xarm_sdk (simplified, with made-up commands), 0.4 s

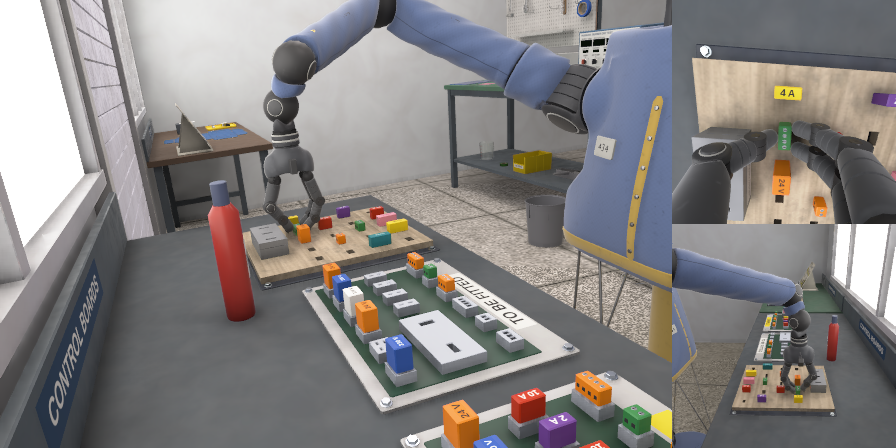R 769 -301 985, 0 0 -100, -100 -6 0, 17, tips 0 -19 176, 15 19 177, -15 20 177. Base. Camera 932 838 1330, -21 -93 -30, -96 25 -11
arm.set_servo_cartesian([769.5, -300.6, 985.3, -179.7, 0.1, -86.3])
arm.set_gripper_position(94)
arm.move_thumb(0.0, -19.5, 175.5)
arm.move_index(15.2, 19.4, 177.3)
arm.move_middle(-15.2, 20.3, 177.3)
base.move(0.0, 0.0, 0.0)

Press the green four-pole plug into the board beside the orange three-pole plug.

arm.set_servo_cartesian([769.3, -299.9, 985.2, -179.6, 0.1, -86.3])
arm.set_gripper_position(77)
arm.move_thumb(0.0, -18.1, 176.4)
arm.move_index(15.2, 16.9, 177.6)
arm.move_middle(-15.2, 17.9, 177.5)
